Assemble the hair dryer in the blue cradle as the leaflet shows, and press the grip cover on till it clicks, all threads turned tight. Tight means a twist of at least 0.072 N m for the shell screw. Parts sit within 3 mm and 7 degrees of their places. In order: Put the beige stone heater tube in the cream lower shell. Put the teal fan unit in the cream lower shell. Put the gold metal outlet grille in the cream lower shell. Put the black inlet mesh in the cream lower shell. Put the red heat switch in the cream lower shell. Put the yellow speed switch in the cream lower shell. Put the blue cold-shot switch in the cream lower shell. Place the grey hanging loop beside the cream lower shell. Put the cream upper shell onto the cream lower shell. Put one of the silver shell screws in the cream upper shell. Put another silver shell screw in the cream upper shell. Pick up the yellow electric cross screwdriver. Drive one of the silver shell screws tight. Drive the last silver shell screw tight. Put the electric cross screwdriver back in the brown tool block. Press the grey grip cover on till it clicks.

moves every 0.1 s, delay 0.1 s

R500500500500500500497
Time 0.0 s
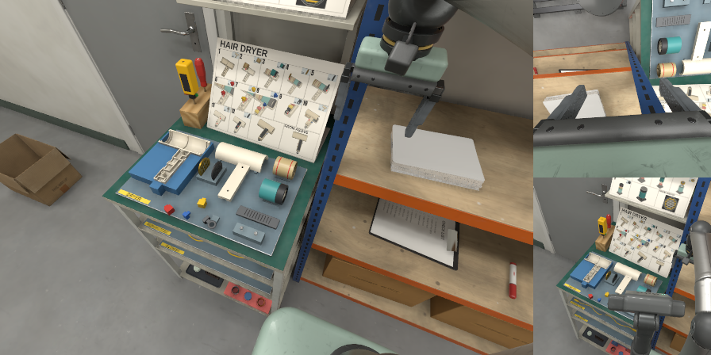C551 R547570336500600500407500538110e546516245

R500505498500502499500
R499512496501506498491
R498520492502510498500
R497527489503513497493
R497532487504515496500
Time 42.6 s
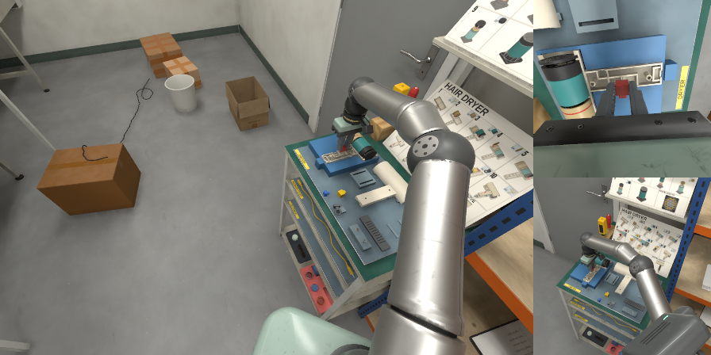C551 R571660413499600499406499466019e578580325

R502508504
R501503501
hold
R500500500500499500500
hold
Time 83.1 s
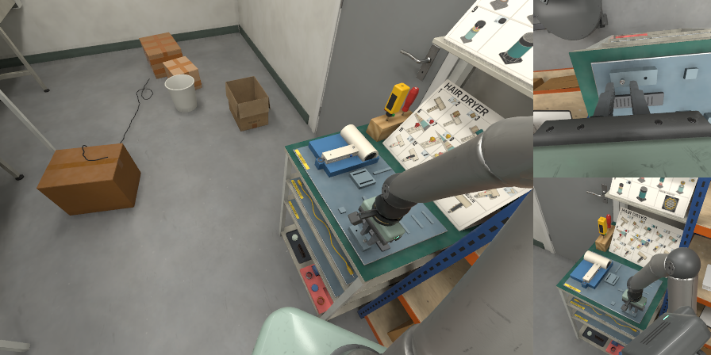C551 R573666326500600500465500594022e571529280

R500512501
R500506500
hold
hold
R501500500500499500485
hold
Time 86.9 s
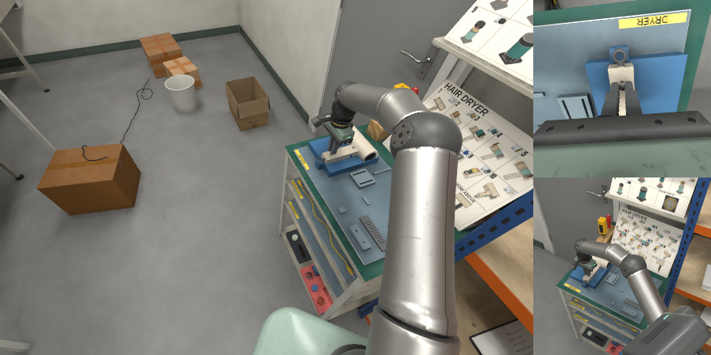C551 R560661408500600500465500594008e566570324

R500505500
R500505500
R500505500
hold
hold
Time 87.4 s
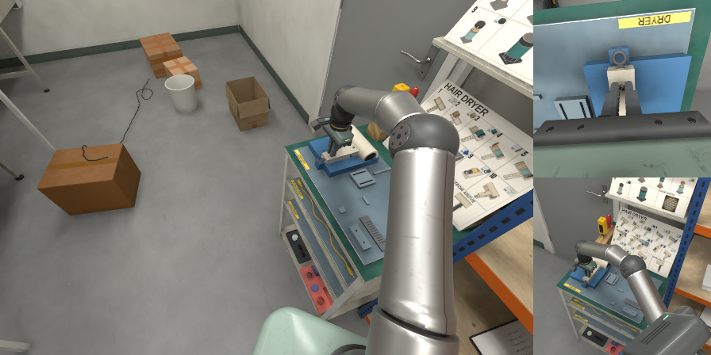C551 R560664408500600500465500594008e566571325

hold
hold
R500501500500500500508
hold
hold
hold
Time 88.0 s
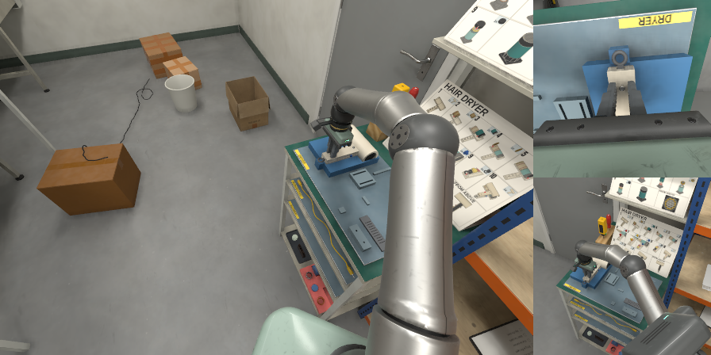C551 R560664408500600500465500594016e566571325

R501493501
R503482502501498500500
R509473506505494499540
R517469511512490497540
R523471514517488495540
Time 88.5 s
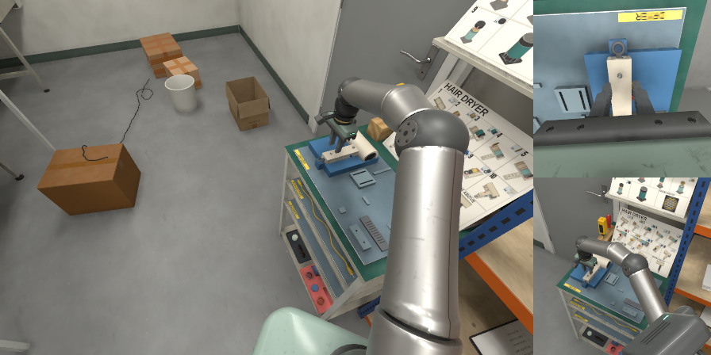C551 R563655410501600506459495591046e566568323

R524476515519487494518
R524482516519488493500
R524484516519489491500
R524486516520489489500
R525487516520490488500
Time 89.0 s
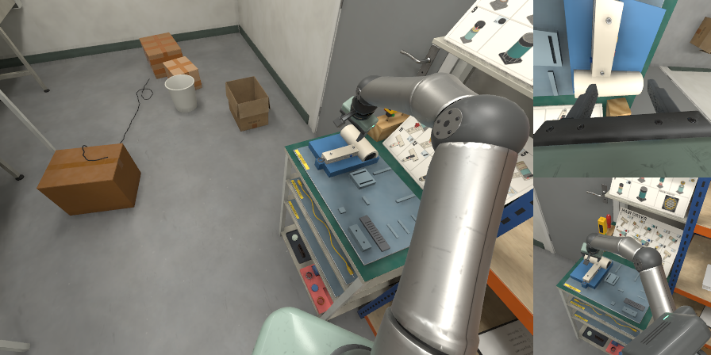C551 R576644419509590542437473573074e571554313

R525488516519491488500
R524489516518491486500
R523490514516493486500
R519492512514494488500
R518493510513495488500
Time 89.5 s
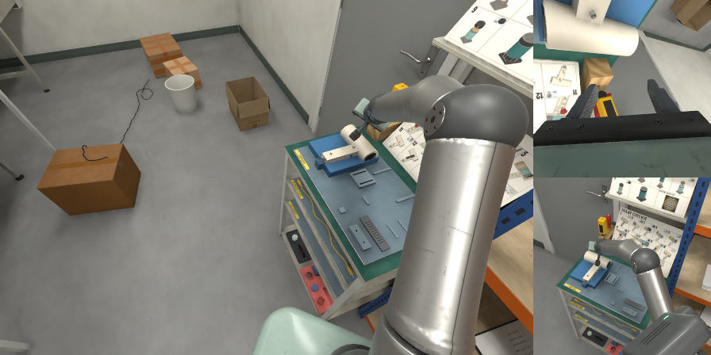C551 R589638427520568571420470551074e565549310

R521493511513496486500
R523490514514497484500
R528489516515498482500
R530489516516499480500
R533491517516499479500
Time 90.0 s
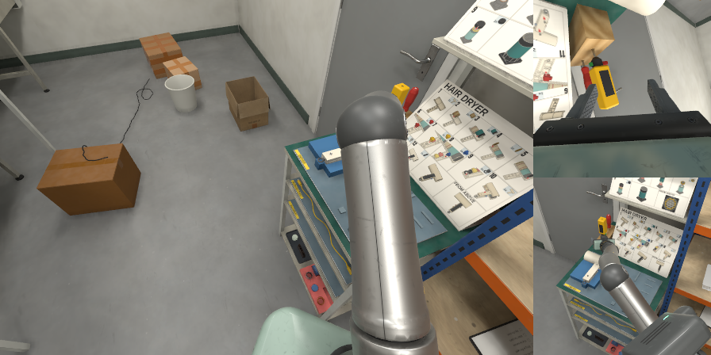C551 R603633434529540587409483538074e540560321

R536493519515500480500
R534496517512500486500
R527500512507500492500
R517502507504500496500
R507503503
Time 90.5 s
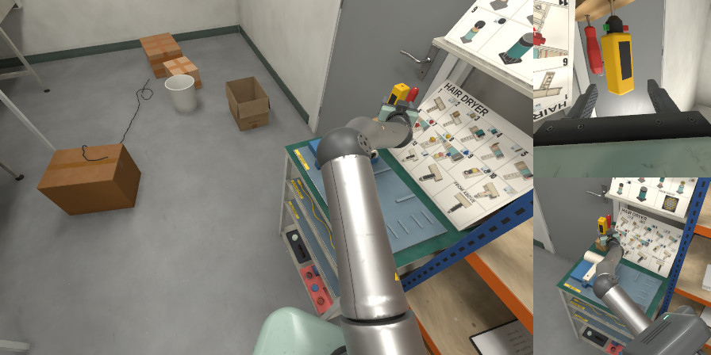C551 R619630442535513593406500535074e537584332

hold
hold
hold
hold
R503501508
R506501516500499500500
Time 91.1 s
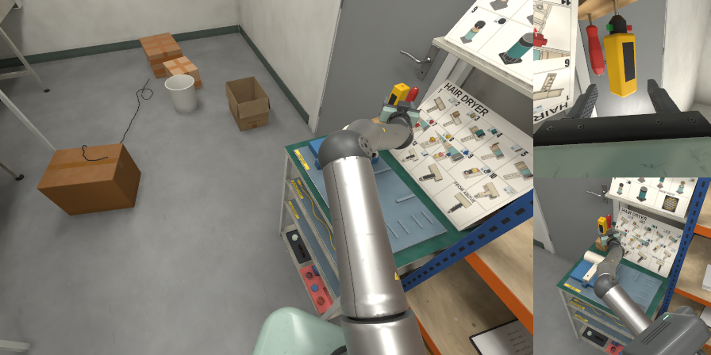C551 R620631443535512593406500535074e538586333

R509503522500498500500
R508502524500497500500
R508503523500497500500
R508502521500498500500
R506502517
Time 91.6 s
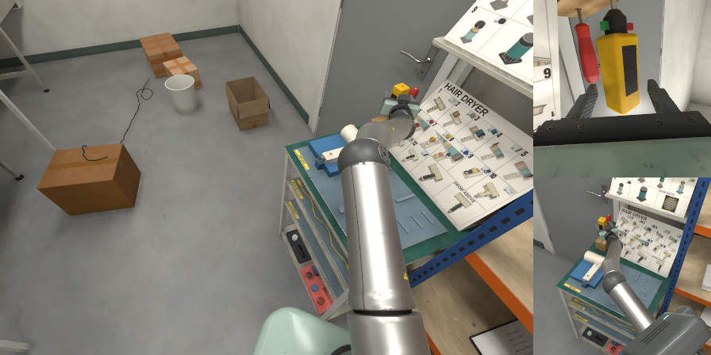C551 R624632455531512594405500532074e550593334

R504501512
hold
hold
hold
hold
R500500501500499500460
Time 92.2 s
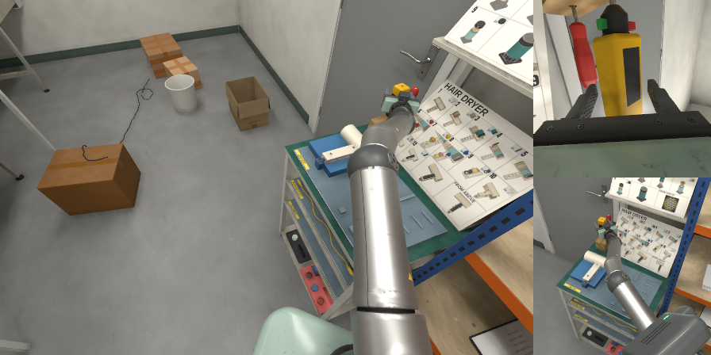C551 R626633459531512594405500531074e556598335

R500500500500500500460
R500500500500500500460
R499501500500500500490
R500501500500500500490
R500501500500500500490
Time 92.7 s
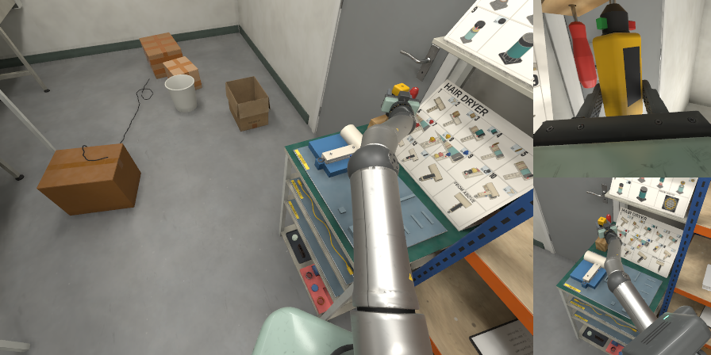C551 R626632460531512594405500531054e556598335

hold
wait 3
R500490500
R500477500e498486498
R500460500e500477496
R499453500e501471493
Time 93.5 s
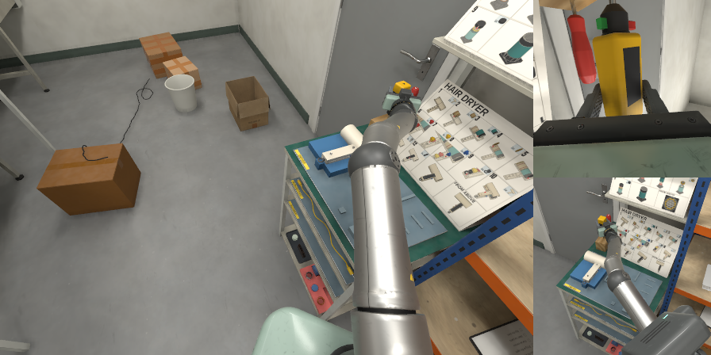C551 R626628459531512594405500531054e556595334

R498454498e499469492
R493461494e493470492
R482471484e475467491
R472481475
R464490469
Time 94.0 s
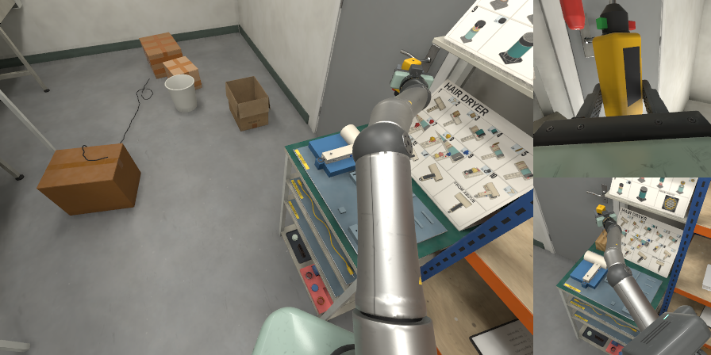C551 R622607456531512594405500531054e551578330

R464499467
R463504467e455481485
R463506467e457486485
R463509467e459489484
R464511468e462491483
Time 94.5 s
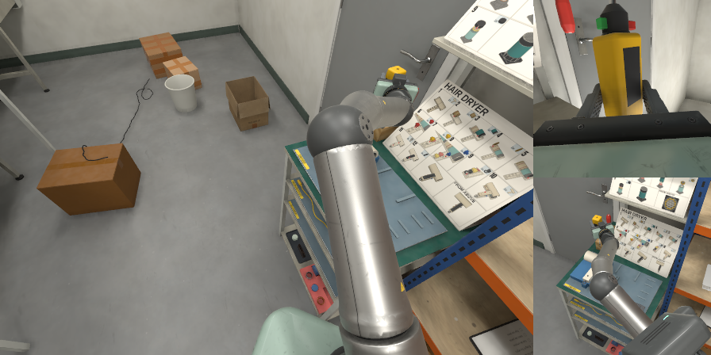C551 R602606438530512594405500531054e527564321

R466513470501500500500e465495484
R470513473e469498486
R479513480
R487511489
R495507496
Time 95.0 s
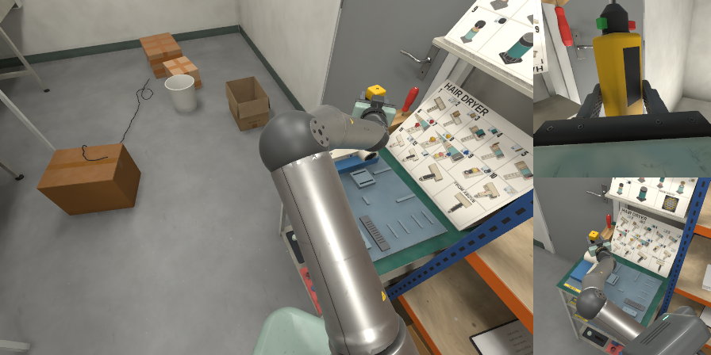C551 R585613423530512595405500531054e510562314

hold
R500499500
hold
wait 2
R500501500
R500502500
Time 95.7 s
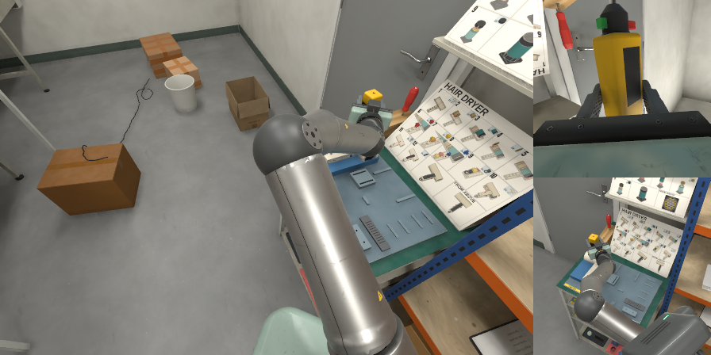C551 R584615421530511595405500531054e508562313

R500502499499500500500
R500502499
R500503500
R500504500
R500503500
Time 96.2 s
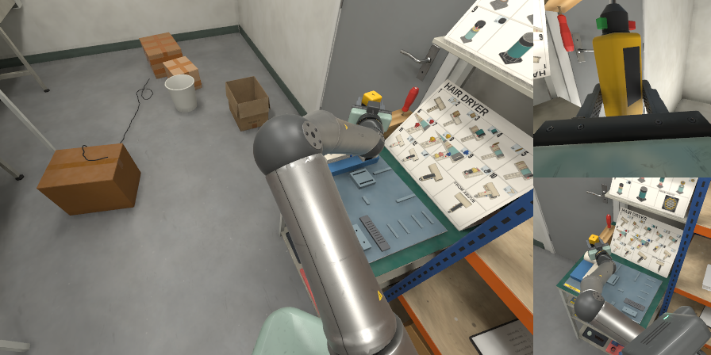C551 R584617421530512594405500531054e508563314

R500504499
R500505500
R500506500
R500507500
R500508500
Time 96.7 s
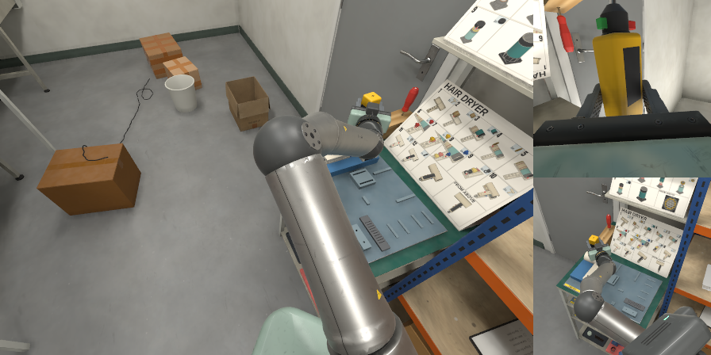C551 R584617422530512595405500531054e508564315

hold
hold
R500509500
hold
hold
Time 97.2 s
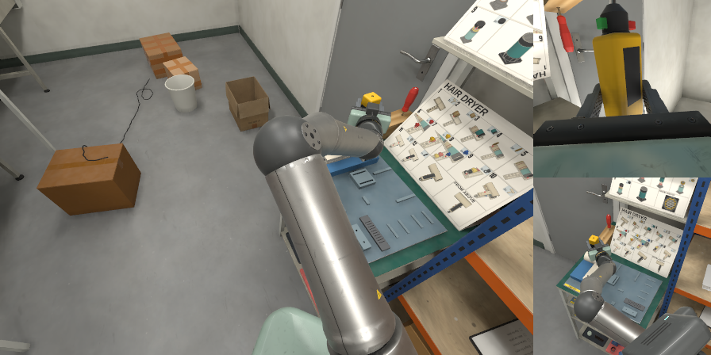C551 R584617422530511595405500531054e508564315

hold
hold
hold
hold
R500509501
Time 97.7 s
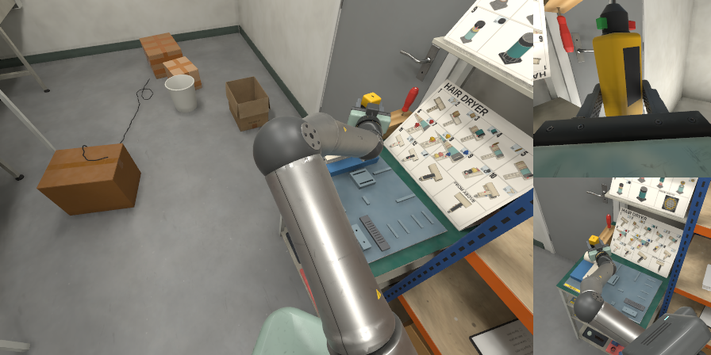C551 R584618422530511595405500530054e508564315

hold
hold
hold
hold
hold
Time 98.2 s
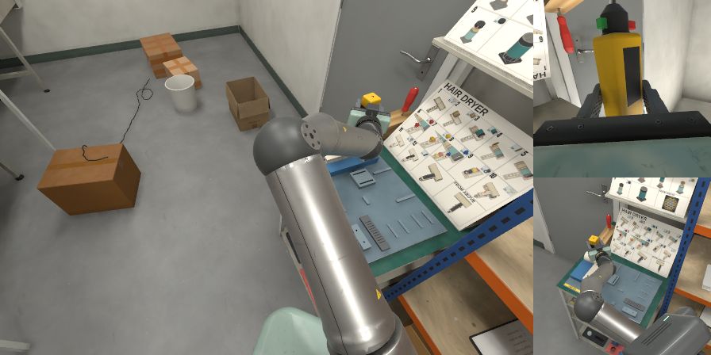C551 R584618422530511595405500531054e508564315

hold
R500508500
hold
hold
hold
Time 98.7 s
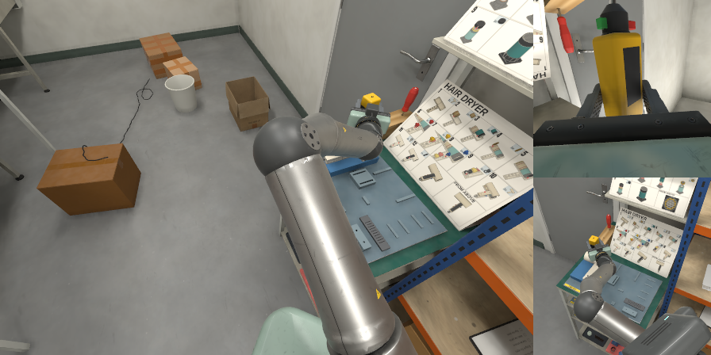C551 R584618422530511595405500531054e508564315

R500508500
hold
hold
R501508500
hold
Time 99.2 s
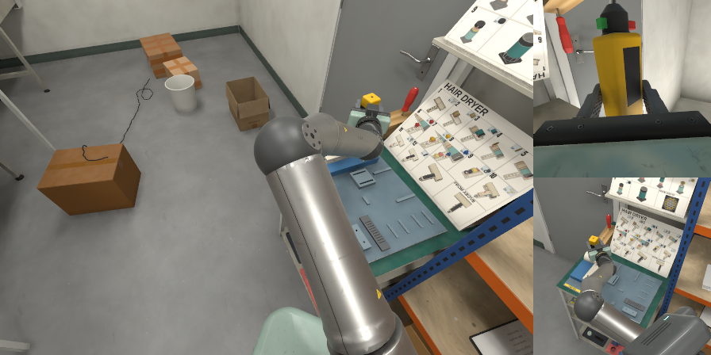C551 R584618422529511595404500529054e509564315

hold
hold
hold
hold
hold
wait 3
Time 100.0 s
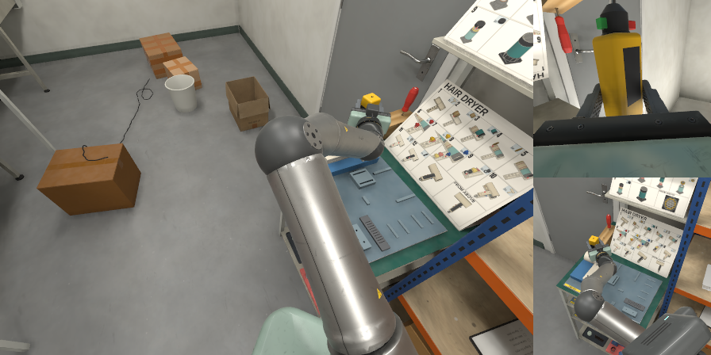C551 R584618422529511595404500529054e509564315

hold
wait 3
R500506500499499500500
R499504500499496500500
R499502500499495500500
R499500500499495500500
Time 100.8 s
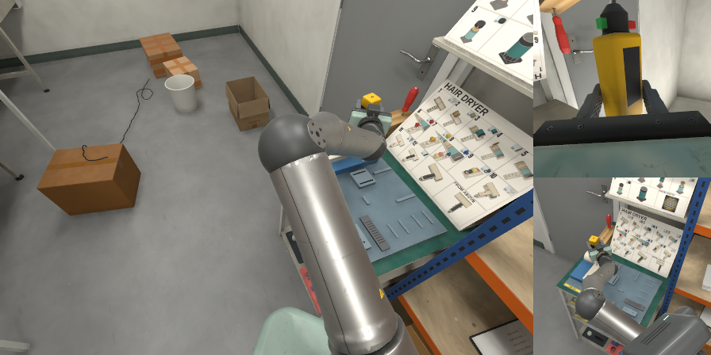C551 R583618422525511596403500526054e510564315

R499500500499496500500
R499499500
R498493499
R495487498499501500500e495492492
R484487493500502501500e484491486
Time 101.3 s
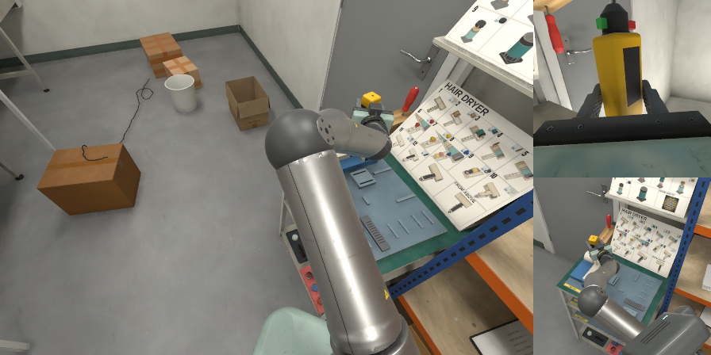C551 R583616421521512597402500522054e513561315

R471492489500504500500
R462496486501505500500
R459499485501506500500
R467502488501505500500
R479504492
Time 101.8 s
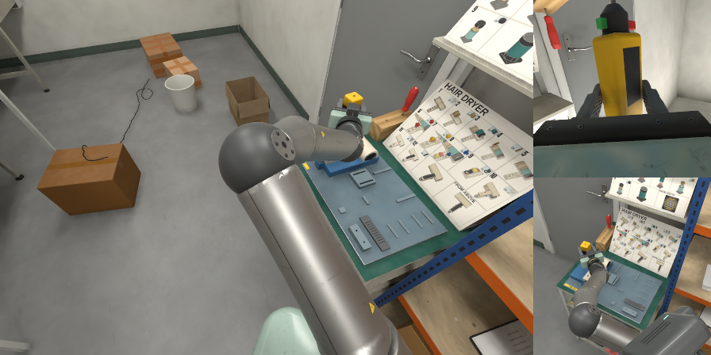C551 R565614415529512595404500529054e498558304

R491504497500501500500
R497501499
hold
hold
R500501500
R500502500
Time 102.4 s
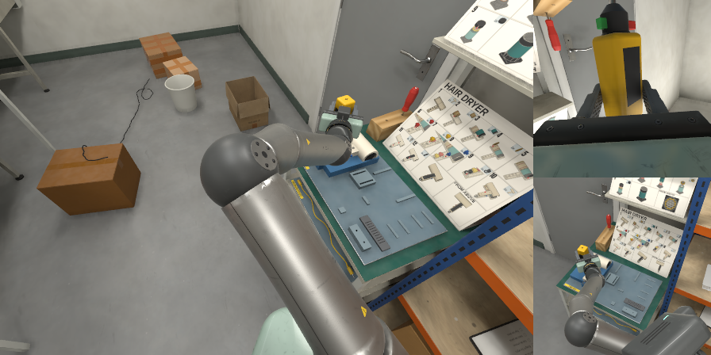C551 R561615413531512594405500531054e492560300

R500502500
R500503499
R500503499e496506502
R500503500e496507502
R500504500e498505502
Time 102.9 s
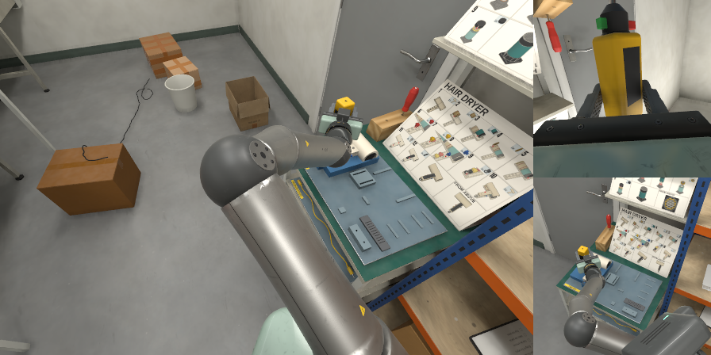C551 R561617413531512594405500531054e491562301

R500504500e500503502
R500505500
R500507500
R500508500
R500509501500500500500
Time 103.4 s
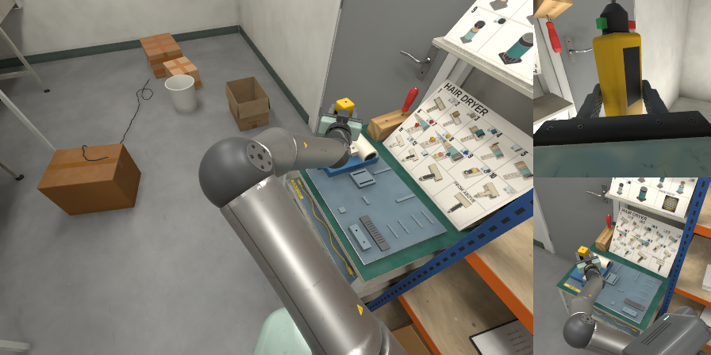C551 R561617413531511595405500531054e491563302

hold
hold
hold
R499509501
hold
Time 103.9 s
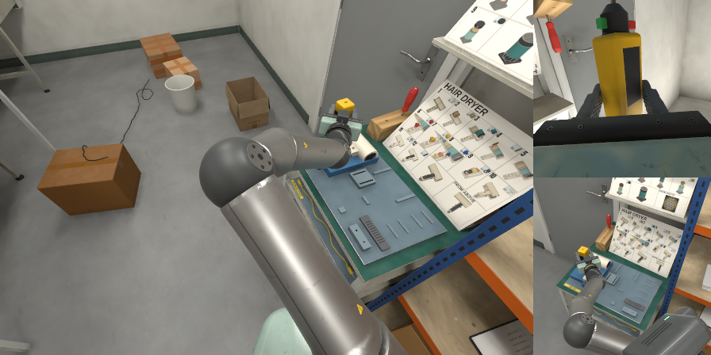C551 R562617414531511595405499531054e491563302

hold
hold
R499509501
hold
hold
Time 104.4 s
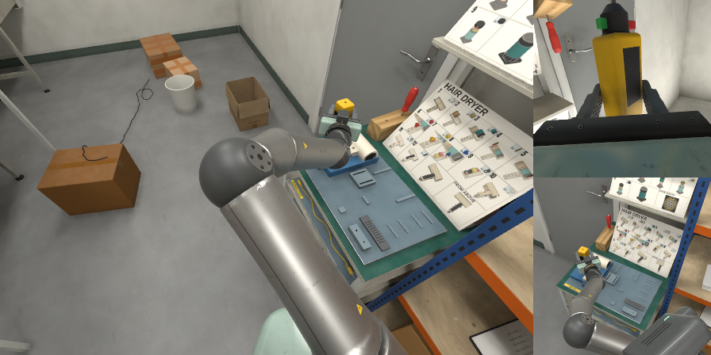C551 R561618413531511595405499531054e491563302

R500509501
hold
hold
R499509501
hold
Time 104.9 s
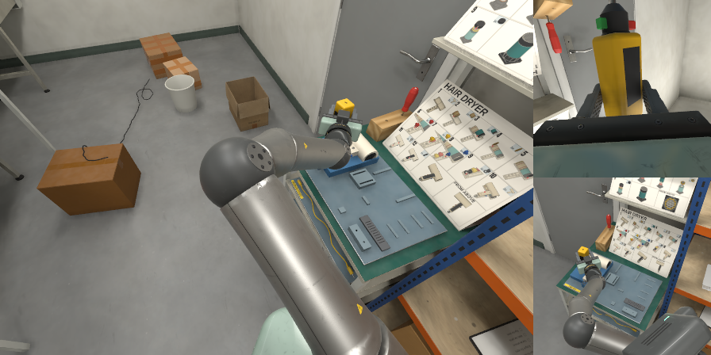C551 R562618414531511595405499531054e491563302

hold
hold
hold
hold
R499509500
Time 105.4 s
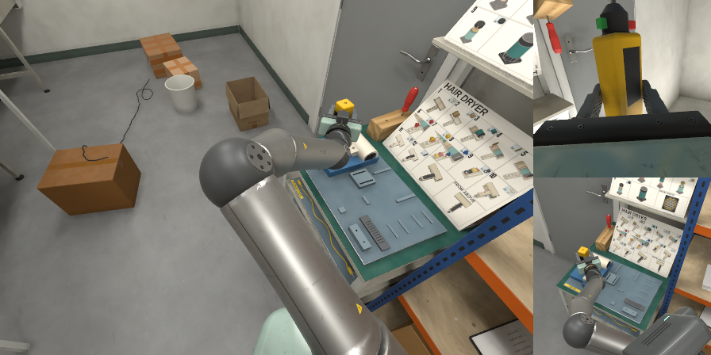C551 R562618414531511595405499531054e491563302

hold
hold
R500508501
hold
hold
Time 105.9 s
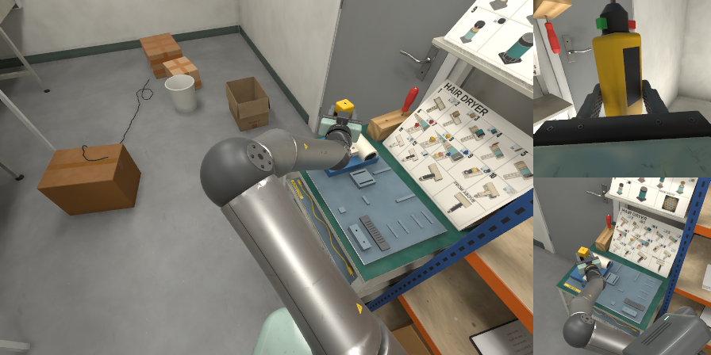C551 R561618414529511595404499530055e491563303

hold
hold
hold
hold
hold
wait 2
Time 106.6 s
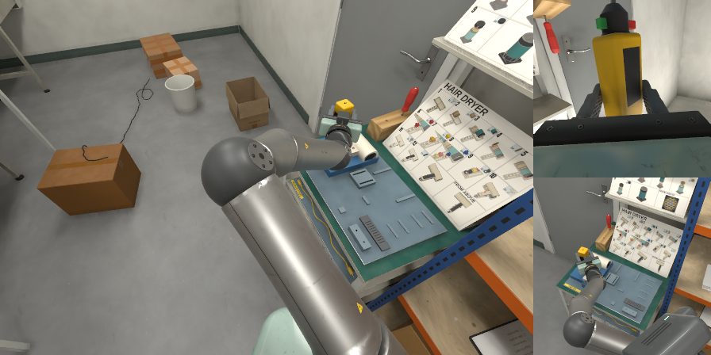C551 R561618414529510595404500529054e491563303

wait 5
R500506500499499500500
R499504500499496500500
R498502500499494500500
R498500500499494500500
hold
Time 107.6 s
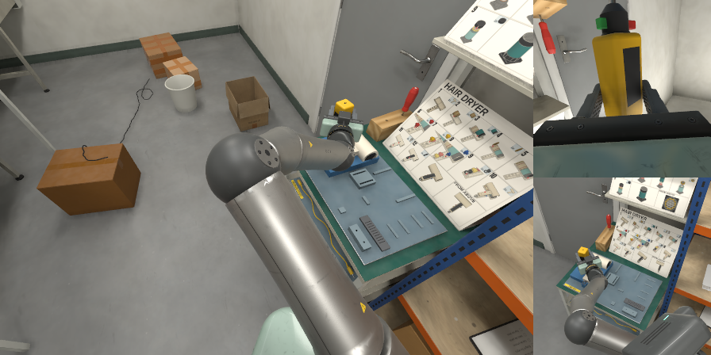C551 R561618413524510596403500525054e494562303

R500499500
R501493501
R504487503
R514486509
R525490517
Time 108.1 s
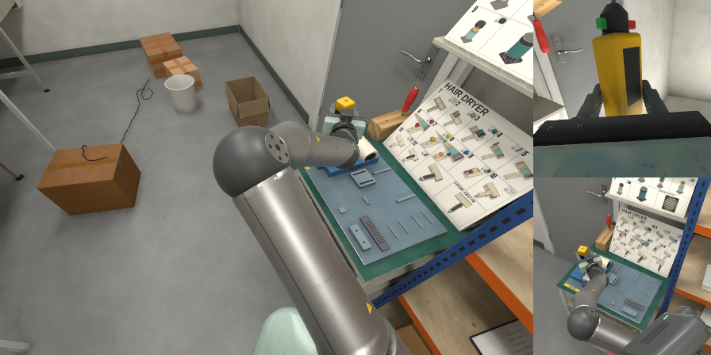C551 R561616414522511597402500522054e496559303

R535494524500501500500e523507522
R539496527500502500500
R541497529500502500500
R543498529501502500500
R542499528501502500500
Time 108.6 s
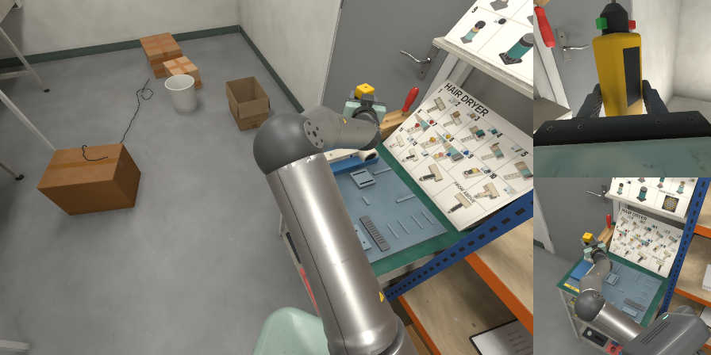C551 R580612427524511596403500524054e510562314

R541499528500502500500e533518522
R542500529500502500500e534521521
R542501529500502500500e538522520
R542501529500502500500
R541501528501502500500
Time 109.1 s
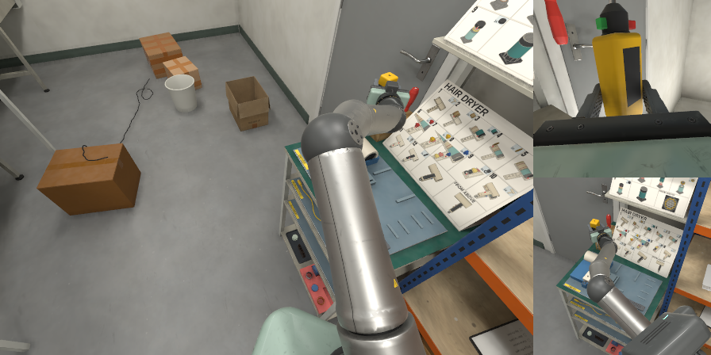C551 R603613444528511595404500528054e530572326

R540502528
R537503526500501500500
R529503519500501500500
R518504512
R507502506
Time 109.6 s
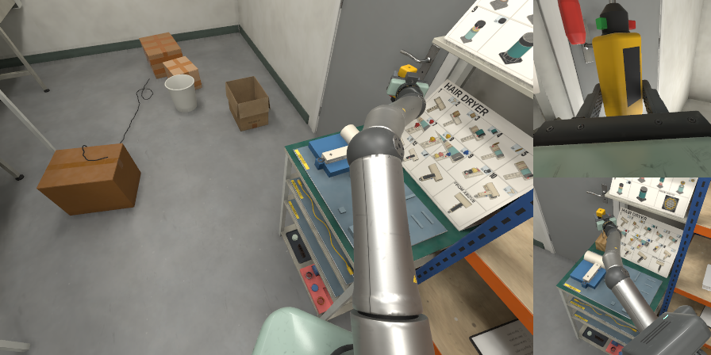C551 R624614458530511595405500531054e553585332

hold
hold
R499500500
hold
hold
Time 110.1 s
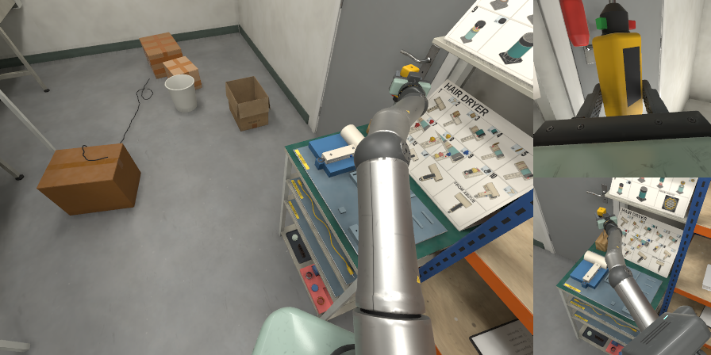C551 R626615459530510595405499530054e557587332

hold
R499499500
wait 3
R500503500
R500506500
R500507500
